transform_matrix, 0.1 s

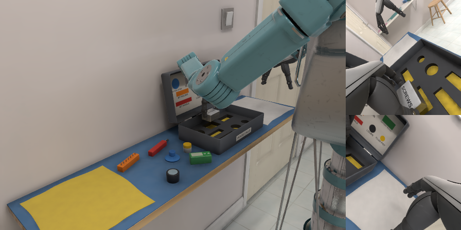R 368 -289 138, 0 0 -100, 100 0 0, 96, tips 15 -12 123, 21 106 124, 4 106 125. L 475 19 82, -1 0 -100, -3 100 0, 36, tips 15 -12 125, 15 -81 126, 6 -45 63. Base. Camera -137 835 488, 65 -65 -38, -72 -70 -3
right matrix: 0.000 1.000 -0.002 0.368 1.000 0.000 -0.001 -0.289 -0.001 -0.002 -1.000 0.138; gripper: 0.096; thumb: 0.015 -0.012 0.123; index: 0.021 0.106 0.124; middle: 0.004 0.106 0.125
left matrix: -0.999 -0.033 -0.008 0.475 -0.033 0.999 0.002 0.019 0.007 0.002 -1.000 0.082; gripper: 0.036; thumb: 0.015 -0.012 0.125; index: 0.015 -0.081 0.126; middle: 0.006 -0.045 0.063
base: 0.000 0.000 0.000

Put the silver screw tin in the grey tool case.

right matrix: 0.000 1.000 -0.002 0.368 1.000 0.000 0.000 -0.289 0.000 -0.002 -1.000 0.138
left matrix: -1.000 -0.015 0.000 0.473 -0.015 1.000 -0.003 0.013 0.000 -0.003 -1.000 0.063; gripper: 0.021; thumb: 0.016 -0.028 0.123; index: 0.017 -0.065 0.124; middle: 0.006 -0.044 0.063
